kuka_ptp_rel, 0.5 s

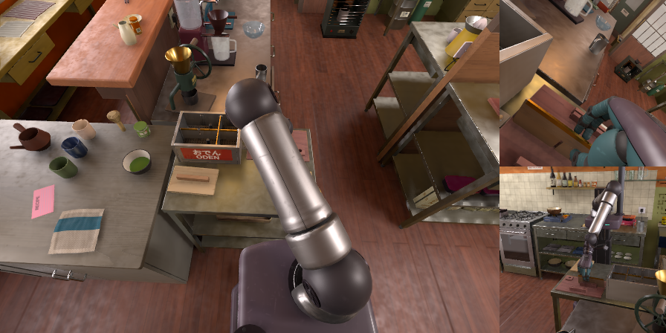R joints -28 66 -31 91 -42 -17 71, 653 63 54, 5 0 -100, 100 -2 5, 20, tips 15 30 124, 24 64 125, 6 64 125, -10 40 66, -22 39 60. Torso joints 837. Camera 12 155 850, 53 0 -85, 1 -100 0

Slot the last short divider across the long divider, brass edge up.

GRIP(0.5)
SET_thumb({thumb_x 1.4, thumb_y 13.6, thumb_z -1.0})
SET_index({index_x -2.8, index_y -11.1, index_z -3.6})
SET_middle({middle_x -1.8, middle_y -5.9, middle_z 0.2})
